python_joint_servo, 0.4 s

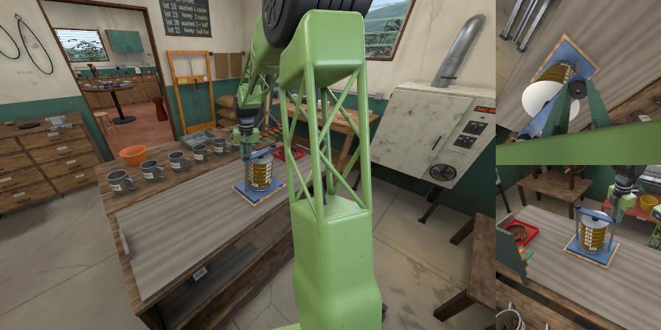R joints -5 22 107 0 51 7, 742 60 250, 0 0 -100, 4 100 0, 27. Torso joints 619. Base. Head -10 33. Camera 28 179 681, 83 -15 -55, -18 -98 0
arm.servo_j([-0.088, 0.376, 1.872, -0.001, 0.895, 0.126])
arm.gripper.move(0.027)
torso.move(0.619)
base.move(0.000, 0.000, 0.000)
head.move(-0.176, 0.576)

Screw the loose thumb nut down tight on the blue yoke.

arm.servo_j([-0.088, 0.375, 1.873, 0.000, 0.896, 0.773])
arm.gripper.move(0.000)
